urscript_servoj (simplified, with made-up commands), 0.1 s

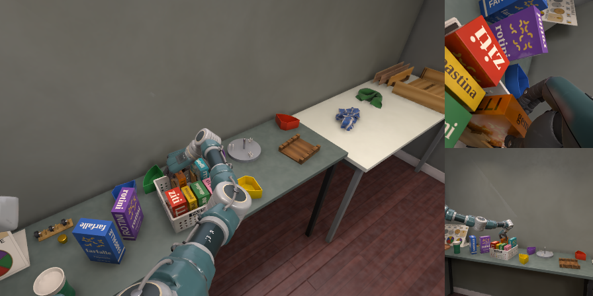R joints 63 37 -57 41 109 -73 -122, 691 -259 156, 46 11 -88, -22 98 1, 25, tips 14 24 124, 23 64 126, 7 65 125, -10 43 56, -22 42 51. Torso joints 783. Base. Camera -78 -241 921, 74 -20 -65, -26 -96 -1
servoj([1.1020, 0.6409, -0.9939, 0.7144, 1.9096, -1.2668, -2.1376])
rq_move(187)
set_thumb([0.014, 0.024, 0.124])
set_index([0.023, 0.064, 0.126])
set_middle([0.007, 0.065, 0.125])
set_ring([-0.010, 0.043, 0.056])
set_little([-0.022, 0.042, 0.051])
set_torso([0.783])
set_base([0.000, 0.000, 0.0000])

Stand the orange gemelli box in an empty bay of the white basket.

servoj([1.1020, 0.6393, -0.9941, 0.7104, 1.9095, -1.2678, -2.1404])
rq_move(178)
set_thumb([0.014, 0.022, 0.124])
set_index([0.023, 0.066, 0.126])
set_middle([0.007, 0.067, 0.125])
set_ring([-0.011, 0.043, 0.056])
set_little([-0.021, 0.042, 0.051])
